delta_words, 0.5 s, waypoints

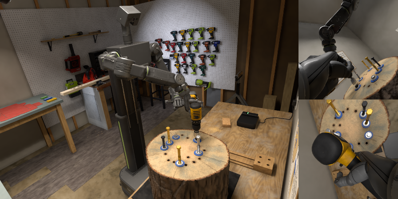R 226 455 874, 89 38 -27, -43 89 -15, 27, tips 29 19 94, 18 81 101, 5 37 76, -8 30 70, -25 43 68. L 112 514 998, -5 57 -82, 4 82 57, 0, tips 29 -55 86, 17 -35 54, 5 -34 54, -8 -32 49, -18 -31 46. Base. Camera 1566, -5 38 92, 99 12 0

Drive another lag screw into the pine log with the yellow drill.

R left 2 down 6 away 1 tipaway 1 ccw 1 tipleft 1 close 16t497549479i501491502m500495486r500505469l505492470 L left 1 down 9 away 1 tipaway 0t500500500i500500500m500500500r500501501l500499500 B500500500
